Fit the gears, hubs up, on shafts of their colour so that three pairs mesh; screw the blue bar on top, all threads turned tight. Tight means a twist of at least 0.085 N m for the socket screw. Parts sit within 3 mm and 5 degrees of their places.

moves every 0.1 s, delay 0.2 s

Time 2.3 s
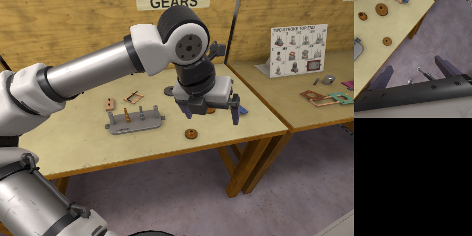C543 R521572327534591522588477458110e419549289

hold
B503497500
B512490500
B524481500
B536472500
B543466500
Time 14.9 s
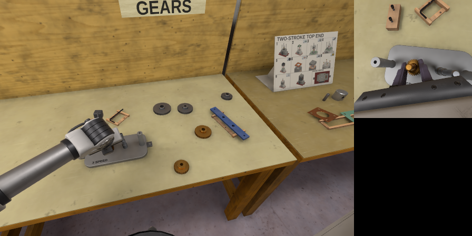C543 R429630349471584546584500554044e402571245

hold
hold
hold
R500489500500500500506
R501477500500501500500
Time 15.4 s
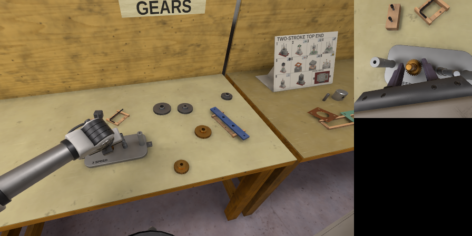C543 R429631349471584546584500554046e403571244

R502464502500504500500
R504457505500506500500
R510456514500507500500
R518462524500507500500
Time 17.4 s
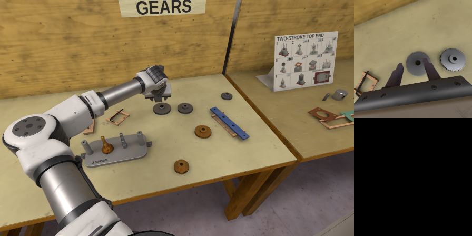C543 R477621414494581558599500510052e428569308

R500509501501501500500
hold
R500500500
hold
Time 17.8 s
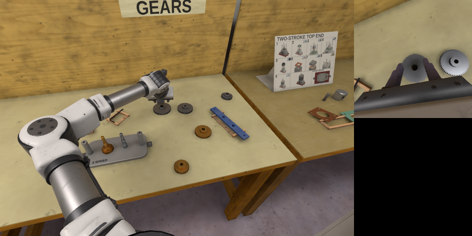C543 R478625416495581559600500508052e429572309

R500501500
R500509500
R500517500
R500519501
R500516500500500500460
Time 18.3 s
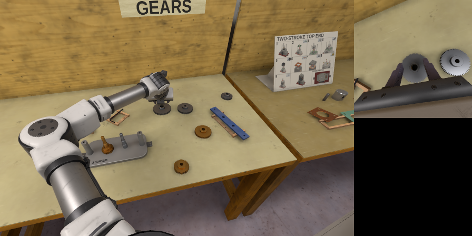C543 R478629416495581559600500508052e429574309

R500510500500500500460
R500505500500500500460
R500501500500500500460
R500500500500500500466
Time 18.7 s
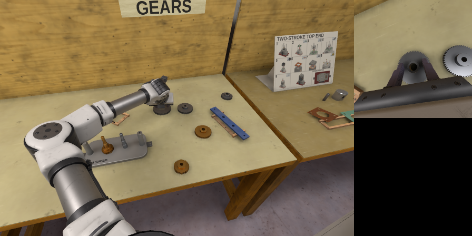C543 R478633416495581559600500508034e429576309

R500500500
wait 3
R500489500
R499477499
R495463492500498500500
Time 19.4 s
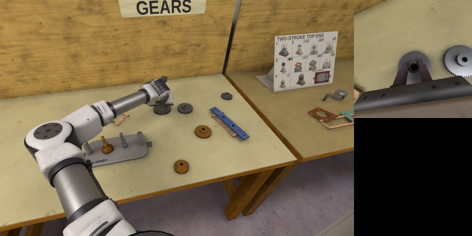C543 R478633416495581558600500508028e429576309

R490457481500495500500
R484460469501494500500
R478468460501493500500
R474477454500493500500
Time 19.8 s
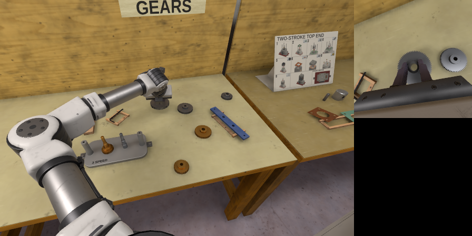C543 R475618409492581558599500513028e425567304

R473482451500493500500
R474487449500493500500
R473489449500493500500e479487454
R473490449500493500500
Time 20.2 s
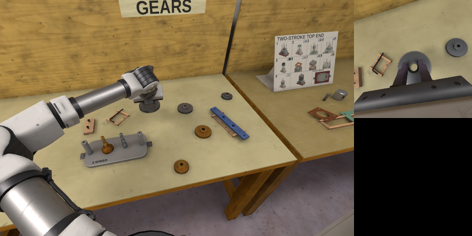C543 R465610389486581557597500523028e414561287

R472491449500494500500
R473492450500494500500
R474493452500494500500
R478496458500494500500
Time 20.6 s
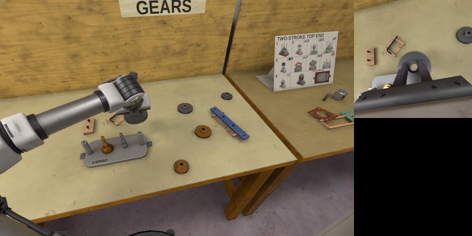C543 R454607369481581556595500531028e407558267

R482499465500495500500
R488504476500496500500
R493506486
R497505494
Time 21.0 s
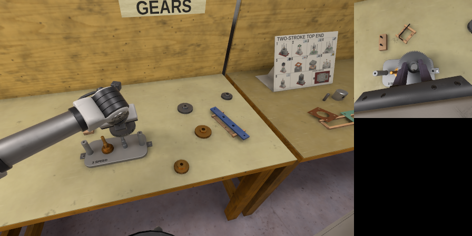C543 R446607355477581555592500538028e405558251

hold
hold
hold
R500501500
R500504499
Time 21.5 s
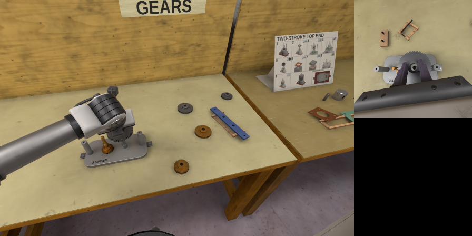C543 R446608353477581554592500539028e404559249

R500510499
R500515499
R500521500
R501525500
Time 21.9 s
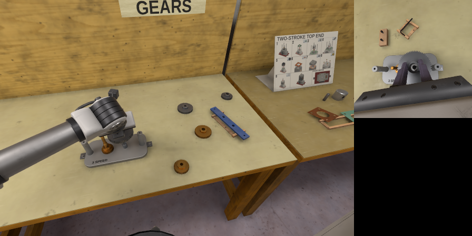C543 R445613353477581554592500539028e404561250

R501525499
R501522499
R500517499
R500513499e500506502
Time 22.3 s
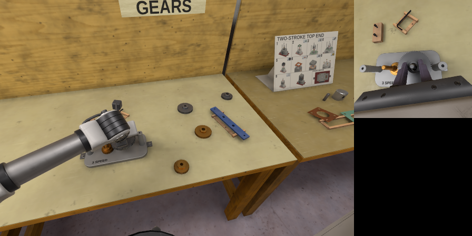C543 R445623353477581554592500539028e403567251

R500510499e500503501
R501509499e501503503
R500507500
R500506500500500500518
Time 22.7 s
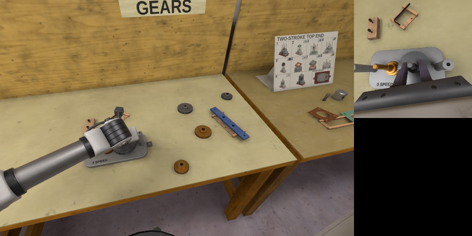C543 R445628353477581554592500539028e403570252

R500503500
hold
R500502499
hold
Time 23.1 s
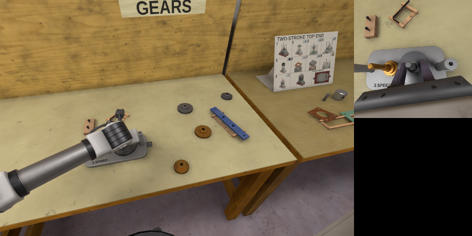C543 R445630353477581554592500539046e403571252

hold
hold
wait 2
R500490500500500500506
R500477500499501500500
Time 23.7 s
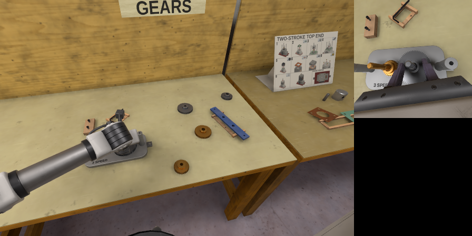C543 R445630353477581554592500539046e403571252

R503463501499505500500
R507456502499508499500
R518456506498509499500
R530463509498510500500
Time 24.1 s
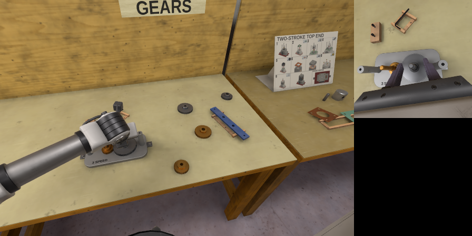C543 R447617353480581555594501533052e404563250

R544481512498511500500
R551498514499511500500
R555508515499510500500e511496548
R556510515499510500500e513498549
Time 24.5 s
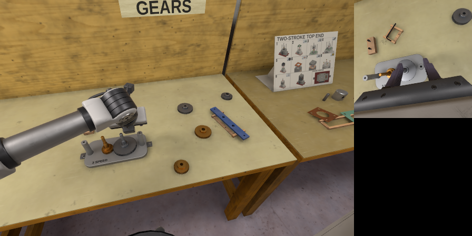C543 R463608358489583555598501519052e406557262

R556510515499511499500e517500549
R555510515500511499500
R555509515500511500500
R555509515500510500500
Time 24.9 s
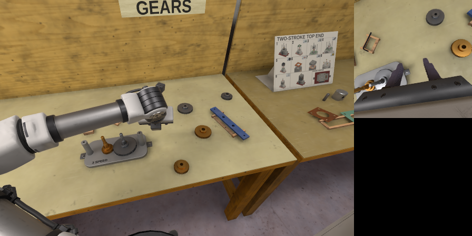C543 R485612364497584555600501504052e413557282

R555509515500510499500
R554509515500511499500
R553509514500511499500
R551510513501510500500
